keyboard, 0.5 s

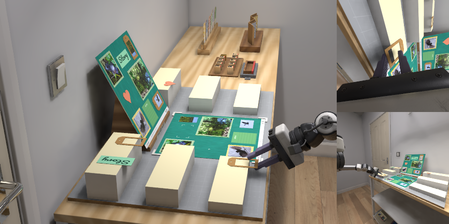R 221 695 1207, -82 55 18, -53 -84 12, 26. Base. Camera 746, -1 41 91, 100 3 0

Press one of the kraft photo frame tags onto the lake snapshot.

> a6 r31 w1 x2
